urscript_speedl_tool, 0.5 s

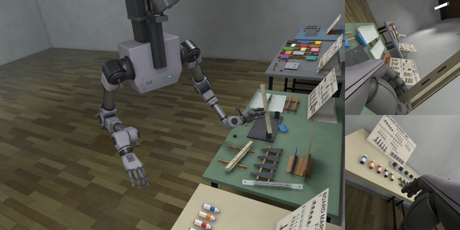R -249 870 949, 4 96 -28, 59 -25 -77, 96, tips 15 -12 123, 26 105 124, 5 106 125, -16 106 122, -40 102 103. L 503 881 1518, 94 -22 -26, -31 -21 -93, 14, tips 14 -31 124, 22 -60 124, 5 -60 125, -12 -60 121, -30 -57 109. Base. Camera 1095, -5 49 87, 99 10 0

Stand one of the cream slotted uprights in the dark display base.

speedl(in_tool([0.000, 0.000, 0.000, 0.00, 0.00, 0.00]), a=5) # right
rq_move(0) # right
set_thumb([0.000, 0.000, 0.000]) # right
set_index([0.000, 0.000, 0.000]) # right
set_middle([0.000, 0.000, 0.000]) # right
set_ring([0.000, 0.000, 0.000]) # right
set_little([0.000, 0.000, 0.000]) # right
speedl(in_tool([0.002, -0.030, 0.044, -0.31, -0.31, 0.44]), a=5) # left
rq_move(255) # left
set_thumb([0.000, 0.000, 0.000]) # left
set_index([0.000, 0.000, 0.000]) # left
set_middle([0.000, 0.000, 0.000]) # left
set_ring([0.000, 0.000, 0.000]) # left
set_little([0.000, 0.000, 0.000]) # left
set_base([0.000, 0.000, 0.000])
